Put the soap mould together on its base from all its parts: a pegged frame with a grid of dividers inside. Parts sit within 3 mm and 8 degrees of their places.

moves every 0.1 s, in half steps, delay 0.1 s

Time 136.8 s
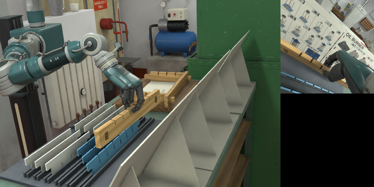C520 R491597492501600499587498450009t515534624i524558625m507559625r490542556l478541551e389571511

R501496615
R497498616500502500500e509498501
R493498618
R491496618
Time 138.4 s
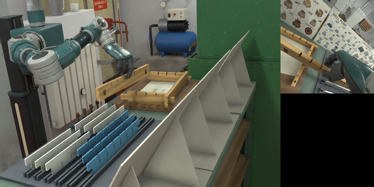C520 R481597580501600499585499447009t515534624i524558625m507559625r490542556l478541551e418568522

hold
hold
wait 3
R499500503
hold
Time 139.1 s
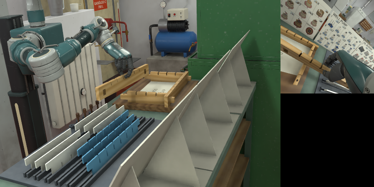C520 R481597580501600500585499447009t515534624i524558625m507559625r490542556l478541551e419566523

hold
hold
B499504503
B494514510
R500498506 B488529521
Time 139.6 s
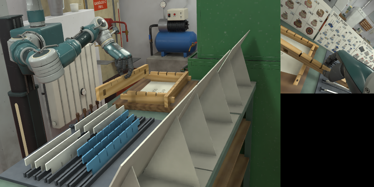C520 R481597581501600500585499448009t515534624i524558625m507559625r490542556l478541551e419566523

B481542532
B478552539
B476555542
B477552539
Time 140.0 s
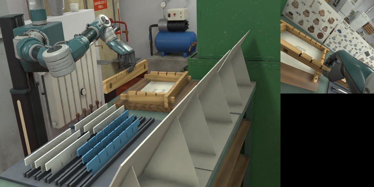C520 R483597607501600500589499455009t515534624i524558625m507559625r490542556l478541551e427566544

B480543533
B486531524
B494516513
hold
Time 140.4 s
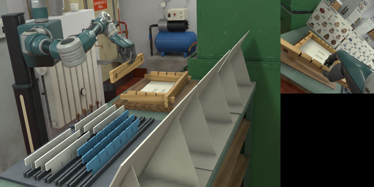C520 R482597638501600500593499463009t515534624i524558625m507559625r490542556l478541551e432566569

hold
hold
hold
hold
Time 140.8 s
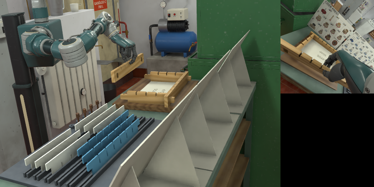C520 R483597638501600500593499464009t515534624i524558625m507559625r490542556l478541551e432566571

hold
hold
hold
hold
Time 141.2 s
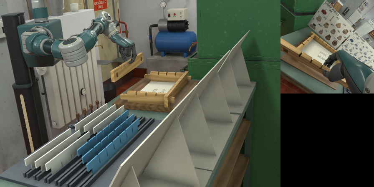C520 R483597639501600500593499464009t515534624i524558625m507559625r490542556l478541551e433566571

hold
R492518502
R490542503501498502500
R492570502
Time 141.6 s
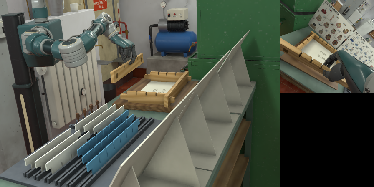C520 R482600639501600500593499464009t515534624i524558625m507559625r490542556l478541551e432567571

R496582501
R496576501
R498556501
R499530503t505526489r500501500l500501500
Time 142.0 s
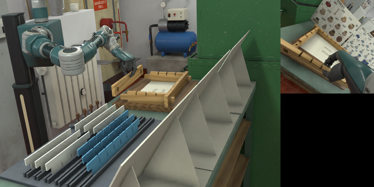C520 R481615639500600501594500465009t515534624i524558625m507559625r490542556l478541551e430575570

hold
hold
hold
hold
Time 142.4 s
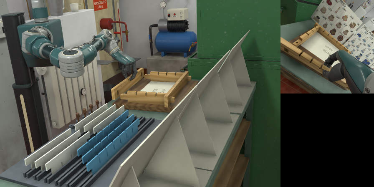C520 R481618639500600501594500465009t515534624i524558625m507559624r490543556l478542551e429577569

hold
R499498503
R503502501
R504504499
R506504498
R506504498502502499500
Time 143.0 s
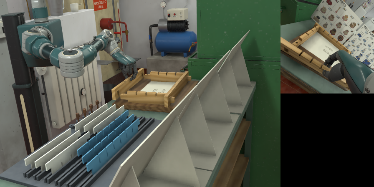C520 R482618639500600501594500465009t515534624i524558625m507559624r490543556l478542551e429577569

R504504499
R504504499
R504502499e496494495
R504504501
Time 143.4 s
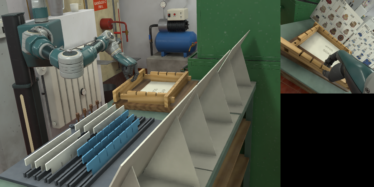C520 R483619638500600502593501464009t515534624i524558625m507559624r490543556l478542551e429578569

R501504502
R499506503
R499506503
hold
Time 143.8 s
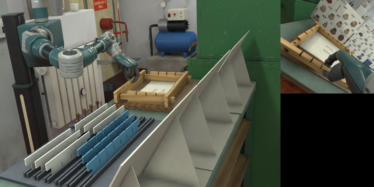C520 R484621638500600502593501464009t515534624i524558625m507559624r490543556l478542551e429578569

R499498503
hold
hold
hold
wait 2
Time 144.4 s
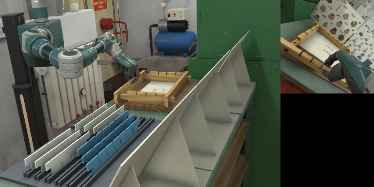C520 R484621638500600502593501464009t515534624i524558625m507559624r490543556l478542551e429578569

R502498499
R507500496
R511500494
R510500497
R506500500
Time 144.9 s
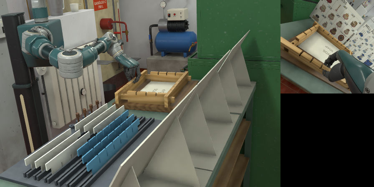C520 R486621637500600502593501464009t515534624i524558625m507559624r490543556l478542551e429578569

hold
hold
hold
Rt503526489i498486495m498488495
hold
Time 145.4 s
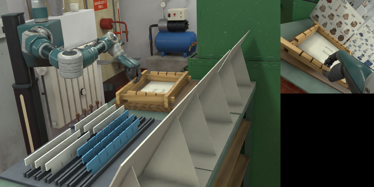C520 R486621637500600502593501464009t515534624i524558625m507559624r490543556l478542551e429578569

R500500500
R506500498
R510500497i496487495m500489495
R510500497
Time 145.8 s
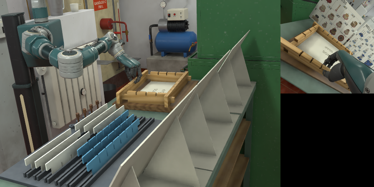C520 R487621636500600502593501464009t515534624i525558626m505559625r490543556l478542551e429578569

R510500497
R510500497
R511500496i498485494
R512500498
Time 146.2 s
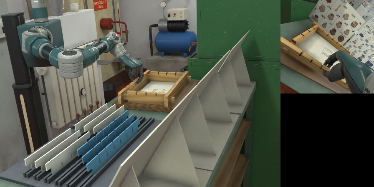C520 R490621636500600502593501464009t515535624i524559626m505559625r490543556l478542551e429578569

R510500499
R510500499
R510500497
R510500497
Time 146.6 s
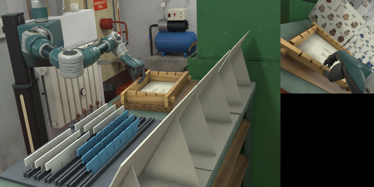C520 R492621635500600502593501464009t515535624i525558626m505559625r490543556l478542551e429578569

R508500498
hold
hold
hold
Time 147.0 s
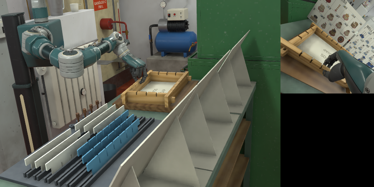C520 R493621634500600502593501464009t515534624i525558626m505559625r490543556l478542551e429578569

Rt501514495i498493497m500494497
Rt500499500i500499500m500499500
Ri500501500m500501500
Rt500499500i500502500m500502500
Rt500499500i500503500m500503500
Rt500498500i500503500m500503500
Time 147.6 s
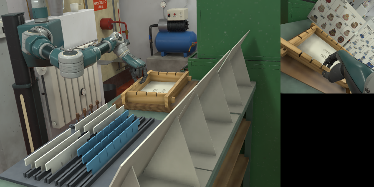C520 R493621634500600502593500464013t515532624i525560626m505560625r490543556l478542551e429578569

R499500503t500497500i500504500m500503500
Rt500497500
hold
hold
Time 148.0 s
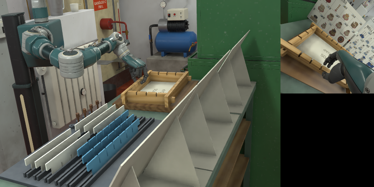C520 R494621634500600502593500464021t515528624i525564626m505564625r490543556l478542551e429578569

Rt500501500i500501500r500499501l500499501
Ri499501500m501501500r500500503l500500503
R499484503r500499504l501499504
R499456503r500499504
R487434485l501497504
R467432454r500500502l501498503e456466460
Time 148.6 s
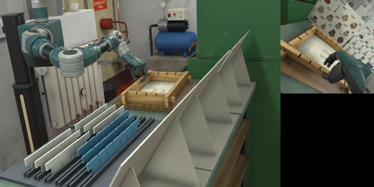C520 R494618634500600502593500464022t515529624i524565626m506565625r490542560l478541555e430576569

R449448424500502500500r500500502l501499503e425468442
R439470408r500500502e402476435
R436488403501502502500t500499500r500500502l500500502
R435496401501502502500r500500502
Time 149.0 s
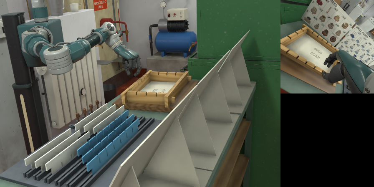C520 R485607621501600502593500463021t515529624i524565626m506565625r490542563l479539558e416570559

R435498401
R434500404500502500500r500499501
R433500402500504500500r500499501
R435500401
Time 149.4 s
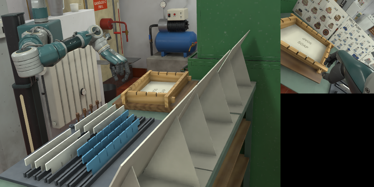C520 R474607602500600502593501462022t515528624i524565626m506565625r490542565l478539560e390568550

R435500401r500499501
R435498401498502501500
R433500402
R433500402501502502500e389478527
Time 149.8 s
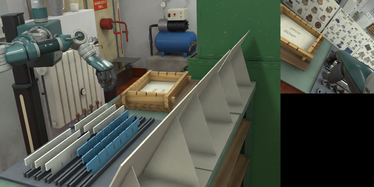C520 R460607579500600502592501460022t515528624i524565626m506565625r490540566l478539560e363562549

R435500401501502502500e396482531
R435500401500502500500e412486534
R434506404500502500500e421486536
R436510405500502500500e437488533
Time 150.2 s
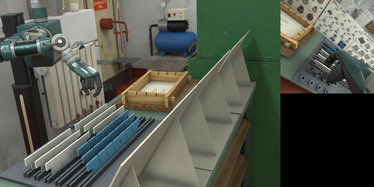C520 R448607561500600502591501459022t515528624i524565626m506565625r490540566l478539560e342558555

R444522417e452496526
R460534439500502500500e469500516
R477534467e488498508
R492520488
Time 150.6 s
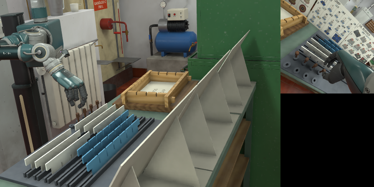C520 R436611541500600503591501458022t515528624i524565626m506565625r490540566l478539560e331557560

hold
hold
hold
hold
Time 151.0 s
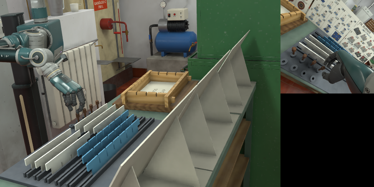C520 R435614539500600503590501457022t515528624i524565626m506565625r490540566l478539560e331557561

hold
hold
R503500503
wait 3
R503508503498502501500
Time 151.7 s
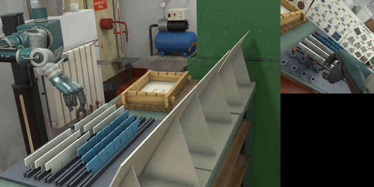C520 R435614539500600503590501457022t515528624i524565626m506565625r490540566l478539560e331557560

R506518505497502499500
R506524505
R501524504
R499516503
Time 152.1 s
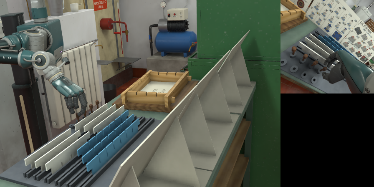C520 R436618540501600502590500457022t515528624i524565626m506565625r490540566l478539560e332557560

hold
hold
Rt500503500i500496500m500497500
Rt500505500i500494500m500495500
Ri500494500m500495500
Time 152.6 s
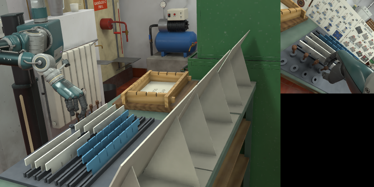C520 R436619540501600502590500457021t515528624i524565626m506564625r490540566l478539560e332557560

Rt500504500i500493500m500495500
Rt500504500i500493500m500495500
Rt500504500i500493499m500495500
Rt500499500m500497500
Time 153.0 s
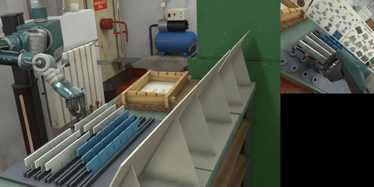C520 R436619540501600502590500457009t515533624i524557626m506558626r490540566l478539560e332557560

Rt501505498i499497498m500498498r500500499
Rt502512496i498496498m500496497r500500497l501500498
Rt502516495i498495498m500495497
Ri498494498m500494497r500500497l501501497
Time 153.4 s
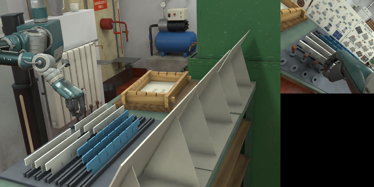C520 R436619540501600502590500457006t515534624i524554625m506557625r490540565l479539559e332557560

Rt501513496r500500497
Ri498493497l501500497
Rr500500497l500500498
hold
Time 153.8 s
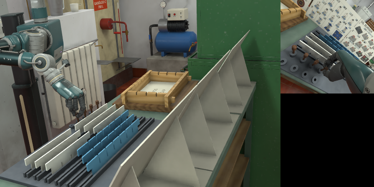C520 R436619540501600502590500457005t515535624i524554625m506557625r490540562l479540556e332557560

R501494504r500501497l500500498
R501470504
R501440504r500501498l500501498
R502410506e496506501
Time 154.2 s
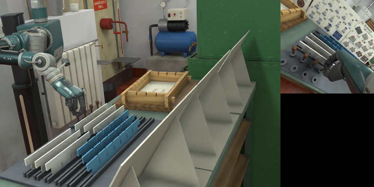C520 R436617540501600502590500457005t515535624i524554625m506557625r490540558l479540553e332556560

R508396512
R532408536502494499500i499494498r500501499l500501499
R559434561502490499500
R581464577500488500500
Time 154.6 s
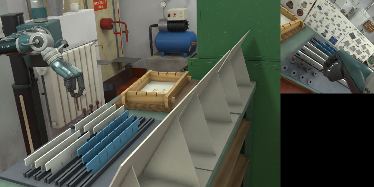C520 R438598542501600501591500458005t515535624i524554625m506557625r490541557l478541552e333557559

R587484582500488500500m499493497r499501499l500501499
R587494583500488500500
R587496583500488500500
R588498585500486500500
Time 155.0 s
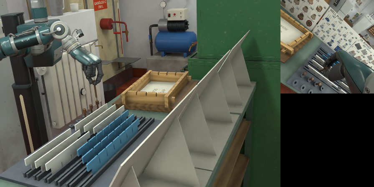C520 R455594558501600502594500466005t515536624i524554625m506557625r490542556l478542551e350559552

R586500586500486500500
R585500584499488498500
R584500585499488498500
R584498587499486498500
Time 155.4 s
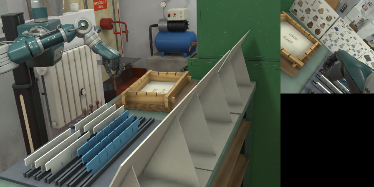C520 R473594575500600502597500475005t515536624i524554625m506557625r490542556l478542551e374564548

R584496587500486500500e614512516
R584498585500488500500e611508526
R585498584499488498500
R584500585499486498500
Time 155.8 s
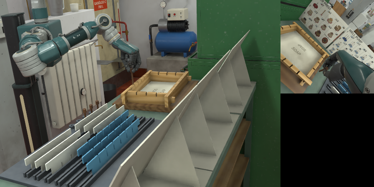C520 R490594592500600502599500484005t515536624i524554625m506557625r490542556l478542551e398567552

R584498585500486500500
R582498585502488499500
R584500585501488497500
R584500585499486498500
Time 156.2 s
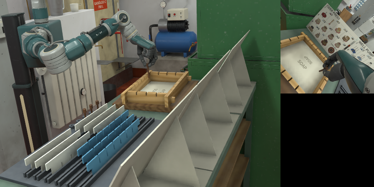C520 R508594609499600502600501493005t515536624i524554625m506557625r490542556l478542551e420569561

R584498585499486498500
R582498585499488498500
R582500585499488498500
R582500585499486498500e570488589
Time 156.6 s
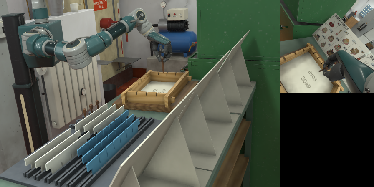C520 R525594626500600502600500502005t515536624i524554625m506557625r490542556l478542551e437569576

R584502585499486498500e564486595
R583510583501486497500e557490599
R577522578502488499500
R557534560499492498500
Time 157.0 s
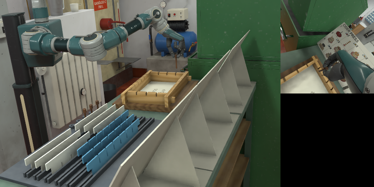C520 R543595644500600502599500512005t515536624i524554625m506557625r490542556l478542551e451567596

R535540537499496498500
R515530514
hold
hold
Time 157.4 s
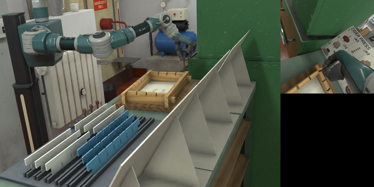C520 R552602652499600502599500516005t515536624i524554625m506557625r490542556l478542551e456568608

hold
hold
hold
hold
R494498502t500512496r500501500
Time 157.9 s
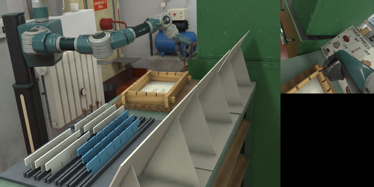C520 R552602652500600502599500516005t515536624i524554625m506557625r490542556l478542551e456568608

hold
hold
hold
R518500496499498503500
